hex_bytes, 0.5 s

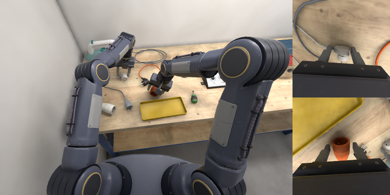R 50 596 470, -24 95 20, -92 -29 27, 66. L -147 600 604, -22 97 -11, 96 23 16, 56. Camera 628, 0 82 58, 100 0 0

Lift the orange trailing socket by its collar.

7FD8098328008008006747FE80282B8008008007EB
